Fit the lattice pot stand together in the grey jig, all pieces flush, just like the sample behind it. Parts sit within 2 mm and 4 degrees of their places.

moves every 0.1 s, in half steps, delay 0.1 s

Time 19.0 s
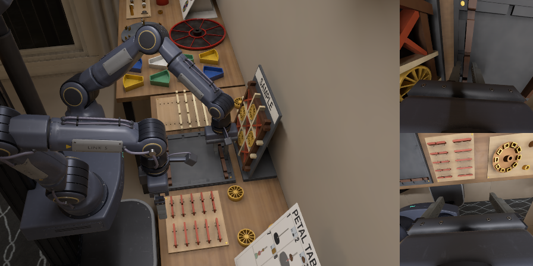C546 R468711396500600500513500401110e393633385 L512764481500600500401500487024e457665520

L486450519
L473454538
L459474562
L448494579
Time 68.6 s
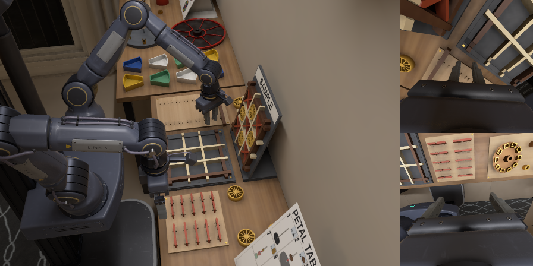C546 R468710396500600500513500401110e393633385 L504756518500600500421500438026e442655541

L518502573502534500500
L520502575502536500500
L518502575500536500500
L518502575500534500500e499528540
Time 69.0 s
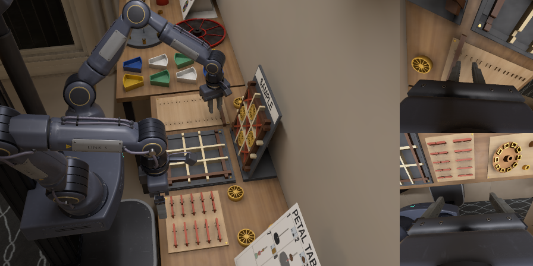C546 R468710396500600500513500401110e393633385 L509756534500600500408500461026e442659549

L518502573500532500500
L515502563500528500500
L512500545500522498500
L506498528502514498500
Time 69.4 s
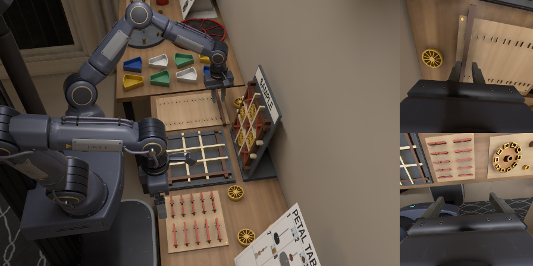C546 R468710396500600500513500401110e393633385 L512757548500600500402500483026e442664556

L501498512502506500500
hold
hold
hold
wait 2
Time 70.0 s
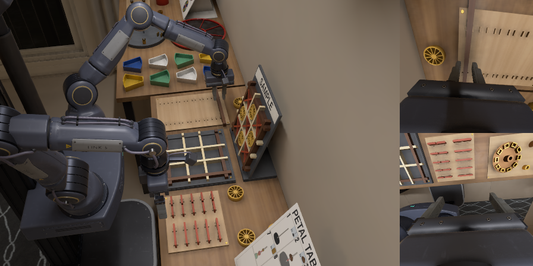C546 R468710396500600500513500401110e393633385 L513757551500600500401500487026e442665558

L500498498
hold
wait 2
L498510500
L498524500
